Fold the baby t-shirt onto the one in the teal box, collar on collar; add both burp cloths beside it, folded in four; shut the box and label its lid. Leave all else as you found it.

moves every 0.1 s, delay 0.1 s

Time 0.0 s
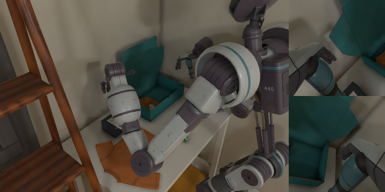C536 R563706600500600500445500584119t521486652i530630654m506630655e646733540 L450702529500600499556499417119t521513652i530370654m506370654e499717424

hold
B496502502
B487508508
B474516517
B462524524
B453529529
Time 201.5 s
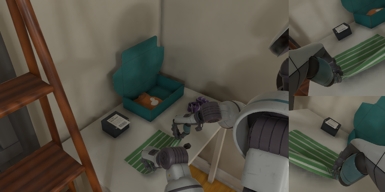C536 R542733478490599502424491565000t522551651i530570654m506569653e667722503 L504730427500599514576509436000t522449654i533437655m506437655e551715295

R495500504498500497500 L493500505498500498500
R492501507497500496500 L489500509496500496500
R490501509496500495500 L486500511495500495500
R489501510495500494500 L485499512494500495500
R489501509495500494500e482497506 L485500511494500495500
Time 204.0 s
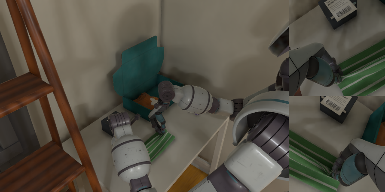C536 R520741497534587464434550556000t522551651i530570654m506569653e628716508 L476740452541587472566450444000t522449654i533437655m506437655e512715350

R500500500
hold
hold
hold
R499501501500500498500 L499501501499500499500
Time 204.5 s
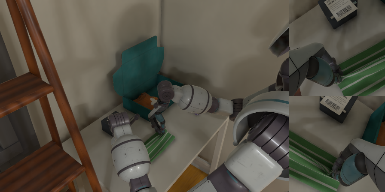C536 R520741497534586463434550556000t522551651i530570654m506569653e628716508 L476740452541587472566450444000t522449654i533437655m506437655e512715351

R498502502499500497500 L498502502498500498500
R496503503498499496500 L496504503497500497500e492494507
R495504504497499495500 L495505503496500496500e488490506
R495504504496499495500e489493503 L495504504496500495500e486489507
R495504504496500495500e490491507 L495504504496500495500e487490507
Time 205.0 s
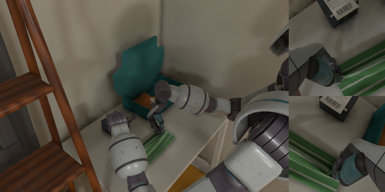C536 R519742498539583461436555554000t522551651i530570654m506569653e624714508 L475741453545584468564445446000t522449654i533437655m506437655e509713353

R496504503497500496500e492491509 L496504503496501496500e488491505
R497502503499500497500e494491509 L497502502e490491503
Re498495506 L499501501499500499500e495495500
hold
hold
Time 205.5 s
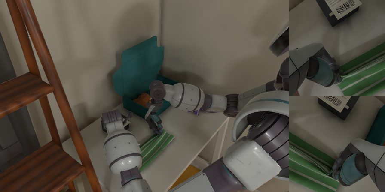C536 R517744500545579458440562551000t522551651i530570654m506569653e621710512 L473742454549579463560439449000t522449654i533437655m506437655e503708356

R500500500
Rt502515494i499487495m501496499
Rt501512496i500489496m501497500e501497504 Lt502481493i496512495m500505497e497497497
R500499500500500501500t501511496i500490496m500498499 L500499500501500501500t500491497i497506498m500502499
R499498501501500502500t501506498i500493498m500500499e503496506 L499498500501500502500t500502499i498497499m500496500e496496493
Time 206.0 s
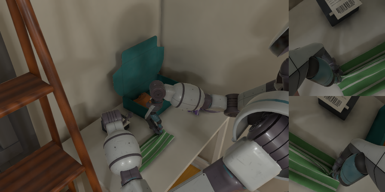C536 R517744499545579458440562551000t522551651i530570654m506569653e621710513 L474742454549579463560439449000t522449654i533436655m506436655e503708355

R500499500502500502500t500499500i499498499m500502500 L499498500502500503500t500500499i498500499m500499500
R500498501502500503500t499490502i500506500m500506501 L499498500502500503500t500502499i498496499m500496500
R500498500502500503500t499492502i500504500m500503501 L500499500502500502500t501501500i498499499
Rt499491502i500507501m500505501 L500498501502500501500t501505500i499495498m500494500
R500499500501500501500t500493501i500506501m500506501 L500499501501500501500t501507500i500493499m500493500
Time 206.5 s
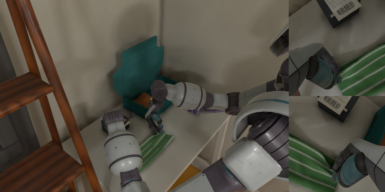C536 R517743500541582461437557553010t521543653i530574654m506574654e623709515 L473742455546582466563443447000t521452653i529432654m506432654e502707352

Rt500495500i500505500 Lt500509500i501491500m500491500
Ri500502500 Lt500508500i501492501m500493500
hold
Lm500498500
hold
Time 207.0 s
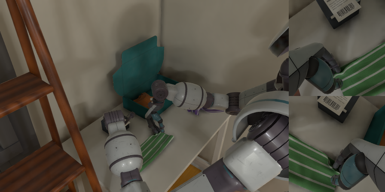C536 R517743500540583461437556554022t521537653i530579655m506579655e623709515 L473741455545583466563444447021t521462653i530421654m506422654e502707352

R499500500t500499500 L499500500t500501500m500499500
R497500501502500502500 L498500501502500502500
R495500503503500504500i500501500 L496499503503500504500t500502500i500499500m500499500
R494500505505500506500t500499500m500501500 L493499505504500507500t500501500
R492499506507499507500 L491499507506500509500t500502500i500498500m500499500
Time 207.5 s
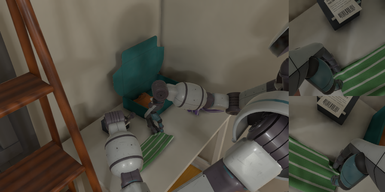C536 R515743501537585464435552555023t521537653i530580655m506580655e624709515 L471741456542585469565448445024t521464653i530420654m506420654e503707351

R490499506508499508500t500498500i500501500m500502500 L491500507507501509500t500501500m500499500
R489499506508500508500 L491499507506501509500
R489499507507500508500 L490499507506500509500
R488498508506500507500 L491499507505500508500
R489497508506500506500 L491498506505500507500
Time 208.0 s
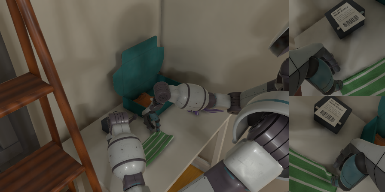C536 R509742506525594477428533561026t521535653i530581655m506582655e626709516 L465741460526594479572467439026t521465653i530419654m506419654e504708347

R490495507506499506500 L491495506505500507500
R493494504505499506500 L494495503504501506500
R497493502504499505500 L496493501503502505500
R500492501503499503500 L498492499503503503500
R501490502502499503500 L498490499503503503500
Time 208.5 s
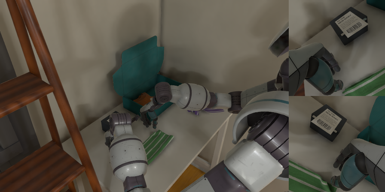C536 R505740508517597486425522562026t521535653i530581655m506582655e627708517 L462739462517597485573478436026t521465653i530419654m506419654e504708345

R500487502502498503500 L498489499502502503500
R501486502502498502500 L498487499502502502500
R502484503502498502500 L498484499502503502500
R503483504501499502500e504493508 L499484498502503502500
R503485503501499502500 L499486498502502502500
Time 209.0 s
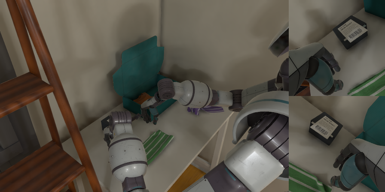C536 R506732510513599490422516561026t521535653i530581655m506582655e628707519 L461732462512599489571484431026t521465653i530419654m506419654e503706342

R502488502501499502500 L499489499501502502500
L500495499
R500498501
hold
hold
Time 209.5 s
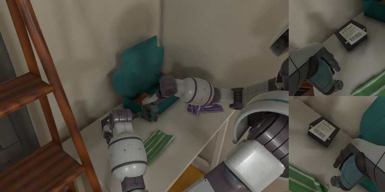C536 R506728511511599491421514560026t521534653i530581655m506582655e630705521 L460728461509599490570486430026t521465653i530419654m506419654e502705341

R500498497500496500500t501499500i500501500 L499498497501500500500
R500497493501492501500 L498496492502501501500t500501500m500499500
R500496488501488502500t500497500i500503500m500503500 L498494486502502502500
R500496484500484502500t500499500i500501500m500501500 L498494482502503502500
R500496483500483503500t500497500i500504500m500504500 L497493482502503502500
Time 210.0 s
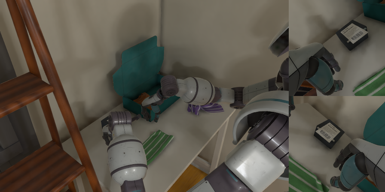C536 R506727507511599494414512549030t521533653i530583655m506583655e631704522 L459726457507599492568489428027t521466653i530419654m506418654e502704337

R500497484500482503500t500499500i500501500m500501500 L497493482502503502500t500501500i500499500m500499500
R501499484500482502500t500496500i500504500m500504500 L498493484503503502500
R501498484500483502500t500499500i500501500m500500499 L499494484503503502500
R500499483500483503500t500496500i500504500m500503500 L500494485502503502500
R500499484500482503500t500499500i500501500m500501500 L501494486502503502500i500499500
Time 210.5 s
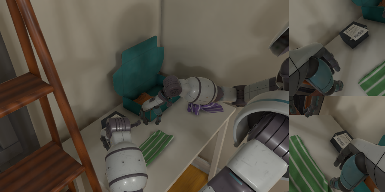C536 R506726498507600498402507516037t521529653i530587655m506586654e634703525 L458723448503600497564496423029t521467653i530418654m506417654e504700322

R500500484500482502500t500496500i500504500m500504500 L502494489503503502500
R500500485500483502500t500499500i500501500m500501500e501494507 L503495489502502502500
R499501484500483502500t500496500i500503500m500504500 L504495491502502501500
R499501484499482502500t500499500i500501500m500501500 L505495491
R499502483498482502500t500496500i500504500m500504500 L505494491501500501500
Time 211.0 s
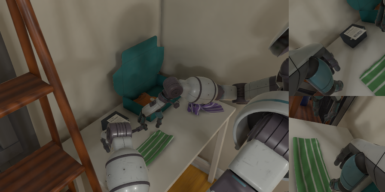C536 R505726489503600501402503483045t521526653i530591655m506591655e634700527 L459720442500600501561501421029t521467653i530417654m506417654e505697314

R499504483499483502500t500499500i500501500m500501500 L507495491501500501500e502493487
R499506481499483501500t501496500i500503500m500504500 L507496491
R498506481499482501500t501499500i500501500m500501500 L507494492501500501500
R498507483498482501500t500496500i500504500m500504500 L507495492
R498508484498483501500t500499500i500501500m500501500 L506496493
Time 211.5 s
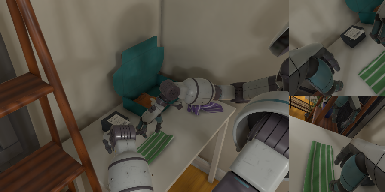C536 R504728480500600500411500455051t521523653i530594655m506594655e631699528 L462717438498600502561503421029t521467653i530417654m506417654e506694308

R499509485499483502500t500496500i500503500m500503500 L505496494501500500500
R500511487499482502500t500499500i500501500m500501500 L504497495
R500512490499483501500t500497500i500503500m500503500 L503498496501500501500
R500513493499485501500m500502500 L502499498
R500518495499490500500 L501500499
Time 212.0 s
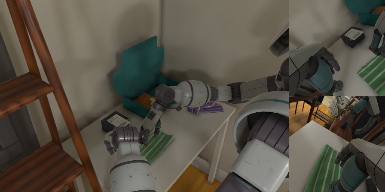C536 R503734473498600498429497429058t521519653i530597655m506598655e627699527 L464716435497600504561505421029t521467653i530417654m506417654e508693304

R501523497499495500500
R501523498500498500500
R501518499500499500500
R500509500500499500500
hold
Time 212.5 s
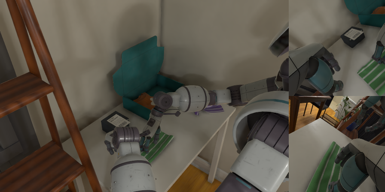C536 R504744472498600497435496424060t521518653i530598655m506598655e627702524 L464715435497600504561505421029t521467653i530417654m506417654e508692303

hold
hold
R500501500
R500502500
R500504500
R500505500
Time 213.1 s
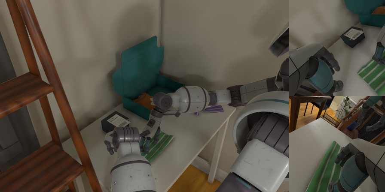C536 R504745472498600497435496424060t521518653i530598655m506598655e627702524 L464715435497600504561505421029t521467653i530417654m506417654e508692303

R500505499
R500505499
R500504500
R500503501
hold
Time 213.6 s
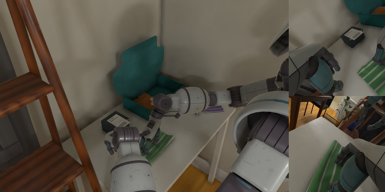C536 R504747472498600497435496424060t521518653i530598655m506598655e627702523 L464715435497600504561505421029t521467653i530417654m506417654e508692303

R500503500
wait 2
R500503501t501501500i500499500m500499500
hold
Rt500502500i500498500m500498500
Rt500504500i500497500
Rt501512499i500492499m500496499
Rt501520497i499488498m500494498
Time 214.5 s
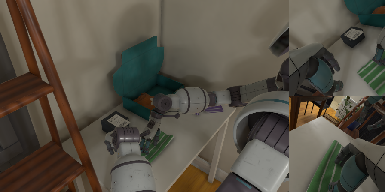C536 R504747472498600498435497424058t521518653i530596655m506597655e627702523 L464715435497600504561505421029t521467653i530417654m506417654e508693303

Rt501519497i499489498m500493498
R500503500t501510499m500494500
Rt500501501i500498500
Rt500497502m500498501
Rt500496501i500501501
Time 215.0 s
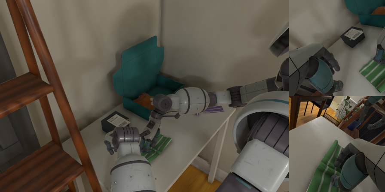C536 R504747472498600497435496424028t522538651i529583653m506588654e627703523 L464715435497600504561505421029t521467653i530417654m506417654e508692303

Rt500492501i500504501m500502500
Rt500488501i501507501m500504500
Rt500488502i501507501m500504501
Rt500489502
Rt500490501i500502500
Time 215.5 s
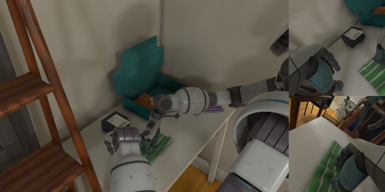C536 R503747472498600497435496424041t521529652i530591655m506591654e627703523 L464715435497600504561505421029t521467653i530417654m506417654e508692303

Rt500491501
Rt500492501
Rt500497501i500499500m500499500
Rt501505500i500497500m500498499
Rt501511499i500493499m500496499
